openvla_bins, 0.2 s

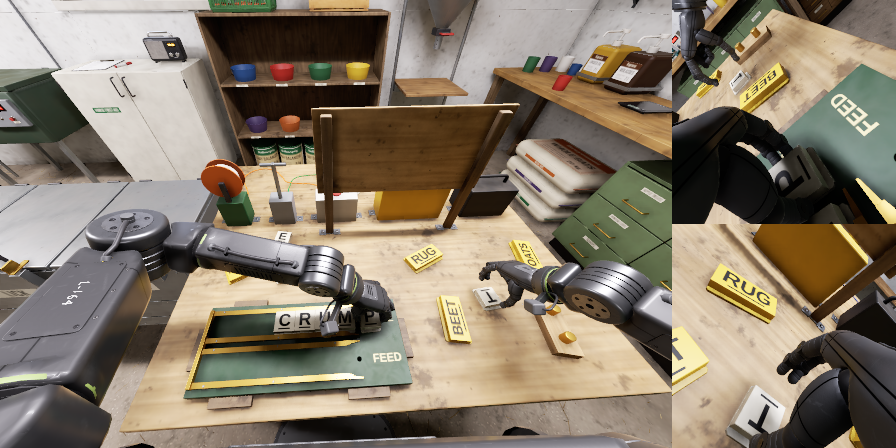R 368 153 520, 0 69 72, -15 -71 69, 56, tips 13 5 104, 20 74 105, 5 74 105, -8 34 55, -18 33 50. L 75 205 496, 1 69 72, -100 5 -4, 38, tips 13 -14 104, 20 -64 105, 5 -64 105, -8 -35 48, -18 -35 43. Base. Camera 538, 0 -69 -72

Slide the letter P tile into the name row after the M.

128 128 128 128 128 128 177 128 128 128 128 128 128 128 128 128 128 128 128 128 128 128 111 128 128 128 128 128 73 128 128 128 128 128 128 128 128 128 128 128 128 128 128 128 128 128 128
